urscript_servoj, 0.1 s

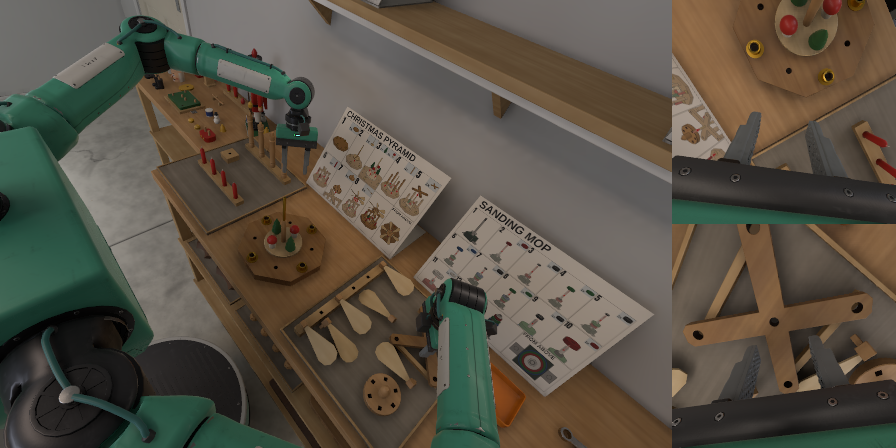R joints 85 61 -96 91 -93 79 -105, 609 -427 56, 1 0 -100, -70 -71 -1, 52. L joints 103 32 -107 84 119 -79 -82, 632 132 182, -18 -22 -96, -78 63 0, 48. Torso joints 617. Base. Camera 181 -432 773, 52 42 -74, 74 -65 14
servoj([1.4762, 1.0718, -1.6721, 1.5887, -1.6240, 1.3749, -1.8356]) # right
rq_move(134) # right
servoj([1.8050, 0.5572, -1.8631, 1.4678, 2.0709, -1.3823, -1.4315]) # left
rq_move(144) # left
set_torso([0.617])
set_base([0.000, 0.000, 0.0000])

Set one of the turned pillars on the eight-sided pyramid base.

servoj([1.8646, 0.6013, -1.9101, 1.4452, 2.0116, -1.3957, -1.3343]) # left
set_base([0.000, 0.000, -0.0001])
